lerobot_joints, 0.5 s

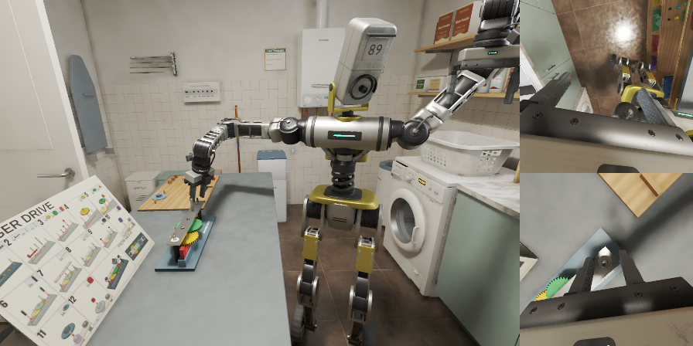R joints 52 91 -58 107 -106 92 116, 336 -517 112, -5 -29 -96, -99 16 0, 42. L joints 24 141 12 103 149 -110 19, 229 332 465, 0 0 -100, 0 -100 0, 110. Torso joints 464. Base. Camera 1071 85 507, -87 -39 -32, -40 92 -3
{"right_j1.pos": 52.1, "right_j2.pos": 90.9, "right_j3.pos": -57.6, "right_j4.pos": 107.4, "right_j5.pos": -106.3, "right_j6.pos": 92.3, "right_j7.pos": 116.4, "right_grip.pos": 38, "left_j1.pos": 23.6, "left_j2.pos": 140.6, "left_j3.pos": 12.3, "left_j4.pos": 103.0, "left_j5.pos": 149.0, "left_j6.pos": -110.0, "left_j7.pos": 18.9, "left_grip.pos": 100, "t1.pos": 464.3, "forward.pos": 0.0, "left.pos": 0.0, "turn_left.pos": 0.0}

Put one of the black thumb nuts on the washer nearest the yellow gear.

{"right_j1.pos": 56.4, "right_j2.pos": 110.3, "right_j3.pos": -66.6, "right_j4.pos": 107.5, "right_j5.pos": -92.4, "right_j6.pos": 83.8, "right_j7.pos": 115.7, "right_grip.pos": 38, "left_j1.pos": 23.7, "left_j2.pos": 140.5, "left_j3.pos": 12.2, "left_j4.pos": 103.1, "left_j5.pos": 148.9, "left_j6.pos": -109.9, "left_j7.pos": 18.9, "left_grip.pos": 100, "t1.pos": 465.1, "forward.pos": 0.0, "left.pos": 0.0, "turn_left.pos": 0.0}
